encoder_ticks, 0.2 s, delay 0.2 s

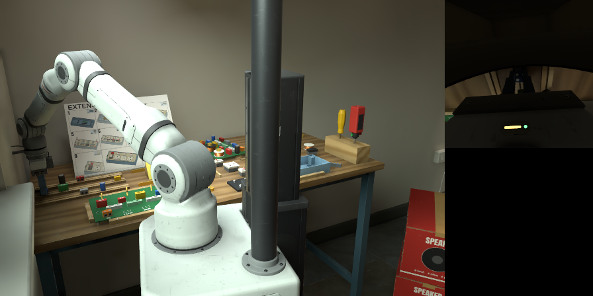R joints 50 55 73 0 53 -62, 486 -509 26, -1 0 -100, 22 -98 -1, 15. Torso joints 493. Base. Camera 142 766 544, -21 -93 -31, -97 23 -2
2617,2671,2873,2046,2653,1339,15,493,0,0,2048

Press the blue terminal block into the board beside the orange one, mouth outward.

2617,2660,2874,2046,2663,1339,0,493,0,0,2048
